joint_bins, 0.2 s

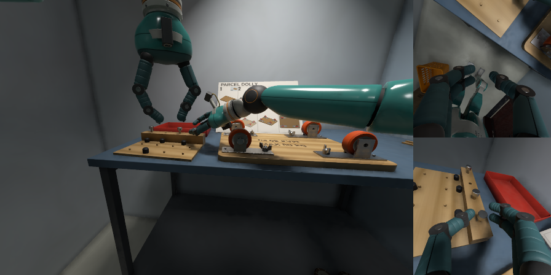R joints 86 31 -53 72 78 -30 50, 679 116 65, 44 79 -42, 88 -30 38, 25, tips 0 -22 146, 12 20 147, -12 20 147. L joints 110 60 -64 114 -80 97 18, 441 113 137, 1 0 -100, 47 -88 0, 24, tips 0 21 146, 12 -20 146, -12 -20 146. Torso joints 402. Base. Camera 191 12 158, 96 12 -25, 13 -99 0

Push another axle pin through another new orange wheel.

128 128 128 128 127 128 129 27 128 133 128 128 124 128 128 123 128 128 128 128 128 128 128 128 49 128 128 128 128 128 128 128 128 128 128 128 128 128
